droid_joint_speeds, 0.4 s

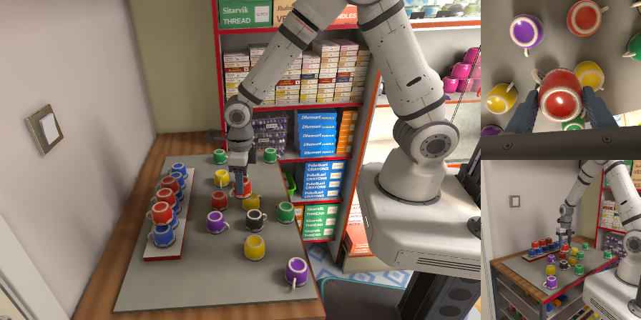R joints -7 26 117 0 37 4, 518 61 951, 0 0 -100, 5 -100 0, 53. Torso joints 539. Base. Camera 366 706 1441, 20 -83 -53, -98 -21 -4

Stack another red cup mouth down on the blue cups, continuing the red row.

[0.23, 0.36, -0.77, 0.00, 0.42, 0.37, 0.60, 0.000, 0.000, 0.000, 0.000]
